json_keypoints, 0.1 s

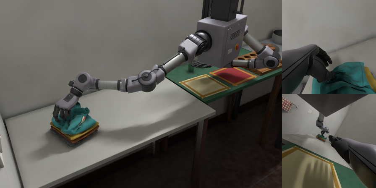R 108 -39 862, 9 60 -80, 36 72 59, 29, tips 55 104 74, 30 143 97, 5 154 102, -20 144 98, -44 122 85. L 343 929 919, 8 27 -96, 10 -96 -26, 24, tips 15 -28 124, 22 -66 125, 5 -67 125, -11 -40 66, -27 -37 59. Base. Camera -676 1438 1703, 58 -63 -52, -74 -67 -2
{"right": {"points": [97.0, -110.9, 958.0, 99.1, -57.1, 847.9, 117.1, -21.4, 876.8], "thumb": [55.3, 103.9, 74.0], "index": [30.2, 142.8, 97.4], "middle": [5.0, 153.7, 102.2], "ring": [-20.1, 144.4, 97.9], "little": [-44.3, 122.0, 85.3]}, "left": {"points": [333.8, 897.6, 1034.7, 345.6, 908.4, 913.8, 341.3, 950.6, 925.1], "thumb": [15.4, -27.6, 124.0], "index": [22.2, -66.4, 124.9], "middle": [5.0, -66.6, 125.0], "ring": [-11.3, -40.2, 66.1], "little": [-27.0, -37.5, 59.4]}, "base": [0.0, 0.0, 0.000]}

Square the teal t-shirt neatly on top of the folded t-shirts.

{"right": {"points": [96.8, -110.8, 958.3, 99.0, -56.9, 848.3, 116.9, -21.4, 877.0], "index": [30.2, 142.6, 97.6], "middle": [5.0, 153.4, 102.4], "ring": [-20.1, 143.7, 97.9], "little": [-44.3, 122.0, 85.4]}, "left": {"points": [333.3, 900.0, 1044.1, 345.8, 910.7, 923.2, 341.4, 953.1, 934.5], "thumb": [15.3, -27.2, 123.9], "index": [22.1, -67.1, 124.9], "middle": [5.0, -67.0, 125.0], "ring": [-11.5, -40.4, 65.5], "little": [-27.3, -37.7, 58.9]}}
